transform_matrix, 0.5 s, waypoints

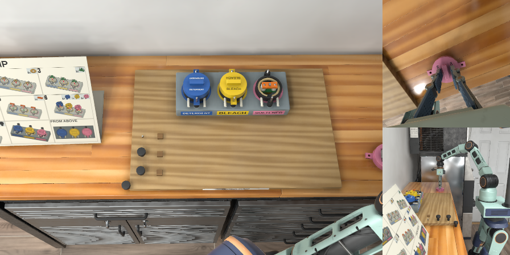R 398 -441 45, 0 0 -100, -15 -99 0, 26. Base. Camera -56 188 1239, 42 -1 -91, -1 -100 1
matrix: 0.988 -0.152 0.002 0.398 -0.152 -0.988 0.002 -0.441 0.002 -0.002 -1.000 0.045; gripper: 0.026
base: 0.000 0.000 0.000

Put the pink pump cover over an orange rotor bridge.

matrix: 0.988 -0.152 0.003 0.398 -0.152 -0.988 0.002 -0.441 0.003 -0.002 -1.000 0.045; gripper: 0.007
